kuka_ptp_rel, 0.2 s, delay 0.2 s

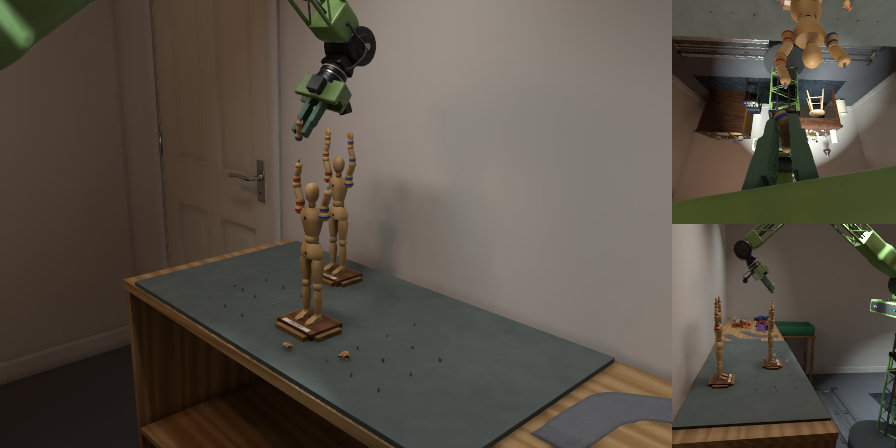R joints -3 51 82 0 87 -15, 840 44 1285, -64 -3 -77, 24 -96 -17, 14. Torso joints 973. Base. Camera -25 -1043 1487, 64 72 -28, 75 -67 1

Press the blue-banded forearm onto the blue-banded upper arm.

PTP_REL {A1 1.21, A2 2.82, A3 -1.11, A4 -2.92, A5 1.91, A6 10.21}
GRIP(0.0)
